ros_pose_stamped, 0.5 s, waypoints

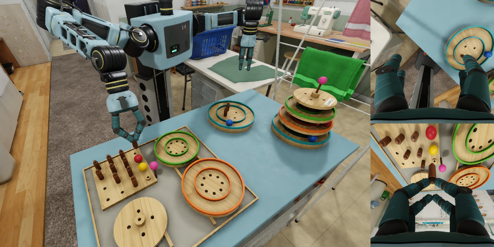R 361 -534 198, 36 -20 -91, 47 88 -1, 6, tips 18 -11 130, 19 11 130, -19 7 129, -19 -7 129. L 425 136 223, 0 0 -100, 41 -91 0, 112, tips 19 66 131, 19 -66 131, -19 -66 131, -19 66 131. Base. Camera 728 -740 555, -48 61 -63, 80 60 -3
right_pose: {position: {x: 0.3610, y: -0.5345, z: 0.1979}, orientation: {x: 0.235, y: 0.949, z: -0.053, w: 0.203}}
right_gripper: {position: 0.0057}
right_thumb: {thumb_x: 0.0183, thumb_y: -0.0109, thumb_z: 0.1304}
right_index: {index_x: 0.0186, index_y: 0.0110, index_z: 0.1303}
right_middle: {middle_x: -0.0186, middle_y: 0.0070, middle_z: 0.1295}
right_ring: {ring_x: -0.0186, ring_y: -0.0068, ring_z: 0.1294}
left_pose: {position: {x: 0.4254, y: 0.1357, z: 0.2234}, orientation: {x: -0.978, y: -0.208, z: 0.000, w: 0.001}}
left_gripper: {position: 0.1117}
left_thumb: {thumb_x: 0.0186, thumb_y: 0.0661, thumb_z: 0.1310}
left_index: {index_x: 0.0186, index_y: -0.0661, index_z: 0.1310}
left_middle: {middle_x: -0.0186, middle_y: -0.0661, middle_z: 0.1310}
left_ring: {ring_x: -0.0186, ring_y: 0.0661, ring_z: 0.1310}
base: {forward: 0.0000, left: 0.0000, turn_left: 0.000}

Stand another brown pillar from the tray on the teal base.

right_pose: {position: {x: 0.4051, y: -0.3956, z: 0.1884}, orientation: {x: 0.059, y: 0.976, z: -0.010, w: 0.210}}
right_gripper: {position: 0.0000}
right_thumb: {thumb_x: 0.0183, thumb_y: -0.0064, thumb_z: 0.1289}
right_index: {index_x: 0.0186, index_y: 0.0033, index_z: 0.1278}
right_middle: {middle_x: -0.0186, middle_y: 0.0014, middle_z: 0.1276}
right_ring: {ring_x: -0.0186, ring_y: -0.0013, ring_z: 0.1276}
left_pose: {position: {x: 0.4254, y: 0.1358, z: 0.2234}, orientation: {x: -0.978, y: -0.208, z: 0.000, w: 0.001}}
